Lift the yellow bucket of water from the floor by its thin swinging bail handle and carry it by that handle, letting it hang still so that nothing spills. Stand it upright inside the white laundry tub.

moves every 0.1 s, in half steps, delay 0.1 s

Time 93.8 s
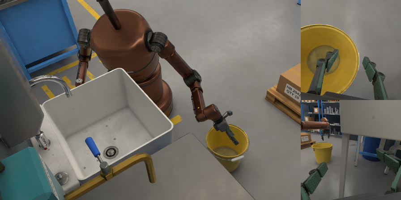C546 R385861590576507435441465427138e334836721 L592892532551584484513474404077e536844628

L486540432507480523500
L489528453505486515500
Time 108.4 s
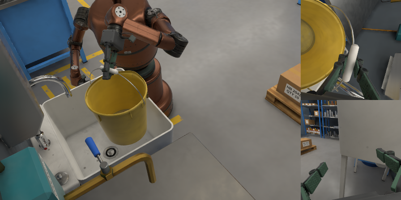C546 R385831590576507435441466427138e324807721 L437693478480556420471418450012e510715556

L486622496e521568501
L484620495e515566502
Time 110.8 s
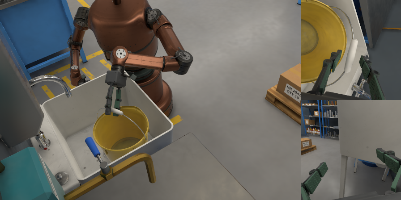C546 R385831590576507435441465427138e324807721 L431744478482559422469421447058e516747558

L518416580
L517420577
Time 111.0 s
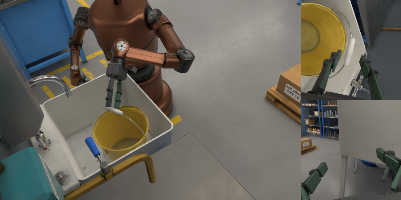C546 R385831590576507435441465427138e324807721 L433738484482559421469421448058e518744559

L513436562
L510454544
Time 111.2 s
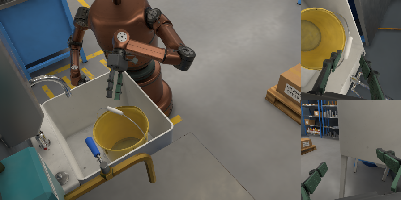C546 R385830590576507435441465427138e324807721 L435729492482559421469421448058e520740559

L506474525
hold
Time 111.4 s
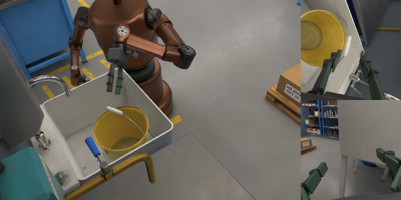C546 R385830590576507435441465427138e324807721 L436725496482559421469421448058e520738559

hold
hold
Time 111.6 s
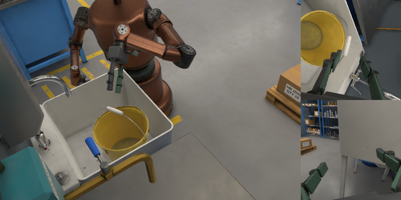C546 R385830590576507435441465427138e324807721 L436725497482560422469421447058e520737559

hold
hold
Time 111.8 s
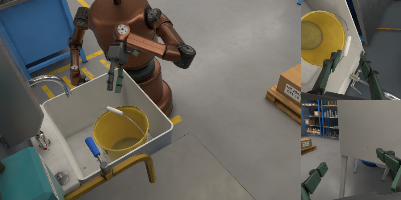C546 R385830590576507435441465427138e324807721 L436725497482560422469421447058e520737559

hold
hold
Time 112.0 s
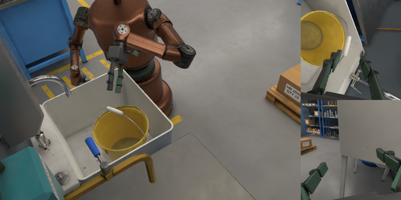C546 R385830590576507435441465427138e324807721 L436725497482560422469421447058e520737559

hold
hold
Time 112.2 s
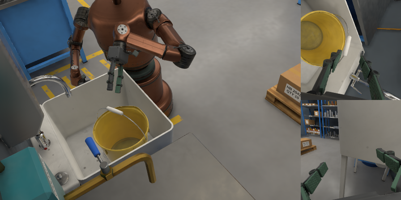C546 R385830590576507435441465427138e324807721 L436724497482560422469421447058e520737559

hold
hold
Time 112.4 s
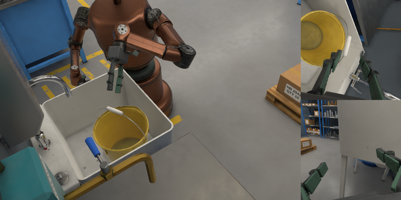C546 R385830590576507435441465427138e324807721 L436724497482560422469421447058e520737559

hold
hold
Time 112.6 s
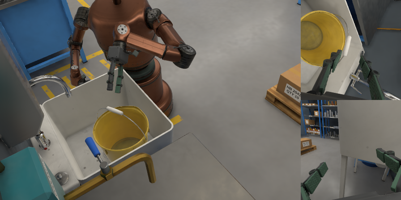C546 R385830590576507435441465427138e324807721 L436724497482560422469421447058e520737559

hold
hold
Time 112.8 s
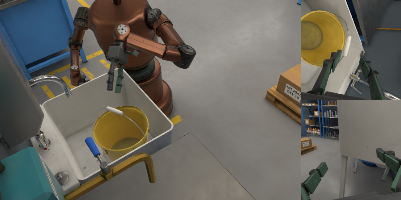C546 R385830590576507435441465427138e324807721 L436724497482560422469421447058e520737559

hold
hold
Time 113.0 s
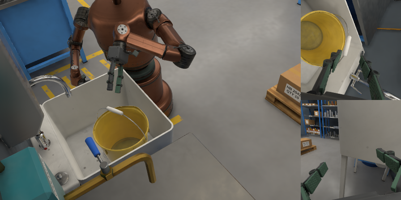C546 R385830590576507435441465427138e324807721 L436724497482560422469421447058e520737559

done
